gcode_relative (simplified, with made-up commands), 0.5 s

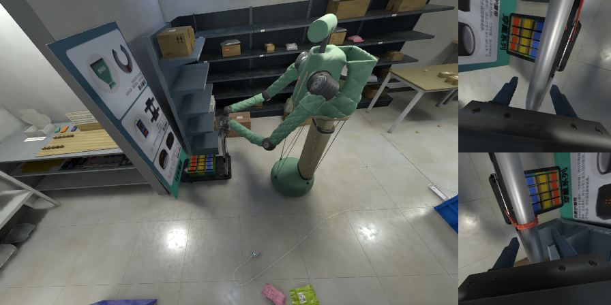R 868 -245 788, 40 4 -92, 91 8 40, 66. L 849 -46 789, 40 4 -91, -91 -9 -41, 66. Base. Camera 575 1285 1937, 11 -68 -72, -99 -7 -9

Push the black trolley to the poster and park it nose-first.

T1 G91 G1 X-18.1 Y-1.8 Z42.2 A-0.3 B-0.3 C0.0 S65.6
T2 G91 G1 X-19.6 Y-1.1 Z42.6
